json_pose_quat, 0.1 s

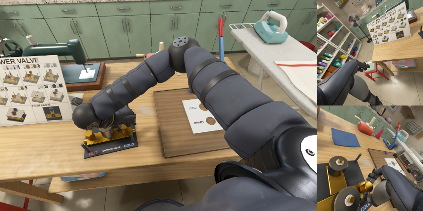R 469 -80 75, 0 0 -100, 38 -92 0, 33, tips 15 22 124, 24 70 125, 7 70 126, -10 40 66, -22 39 59. L 291 466 314, 0 0 -100, -98 -18 0, 96, tips 15 12 123, 21 -106 124, 4 -106 125, -13 -107 122, -28 -104 102. Base. Head -30 50. Camera 117 -38 595, 56 -32 -77, -50 -87 0
{"right": {"position": [0.469, -0.080, 0.075], "rotation": [0.002, 0.981, 0.194, -0.001], "gripper": 0.033, "thumb": [0.015, 0.022, 0.124], "index": [0.024, 0.070, 0.125], "middle": [0.007, 0.070, 0.126], "ring": [-0.010, 0.040, 0.066], "little": [-0.022, 0.039, 0.059]}, "left": {"position": [0.291, 0.466, 0.314], "rotation": [0.001, 0.769, -0.639, -0.001], "gripper": 0.096, "thumb": [0.015, 0.012, 0.123], "index": [0.021, -0.106, 0.124], "middle": [0.004, -0.106, 0.125], "ring": [-0.013, -0.107, 0.122], "little": [-0.028, -0.104, 0.102]}, "base": [0.000, 0.000, 0.000], "head": [-0.525, 0.874]}

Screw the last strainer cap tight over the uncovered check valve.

{"right": {"position": [0.469, -0.080, 0.077], "rotation": [0.002, 0.970, 0.245, -0.001], "index": [0.024, 0.069, 0.125], "little": [-0.021, 0.040, 0.058]}}
